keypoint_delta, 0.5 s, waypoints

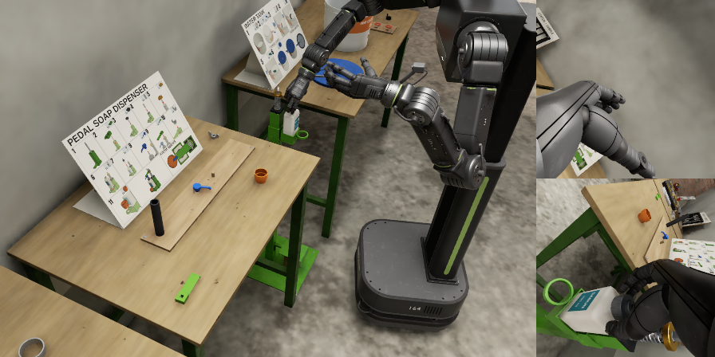R 121 1028 1541, -25 96 14, -42 2 -91, 40, tips 13 12 105, 20 65 105, 6 65 105, -8 33 54, -18 33 49. L 202 584 1067, -45 -16 88, 88 6 47, 81, tips 13 10 103, 18 -89 104, 3 -89 105, -11 -90 102, -24 -88 86. Base. Camera 1934, 2 67 74, 100 -3 0

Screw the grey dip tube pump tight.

R500497528451502445535499448t500501500i499500500m500500500r500500501l500500502 L500500500501500500501500500 B500500500
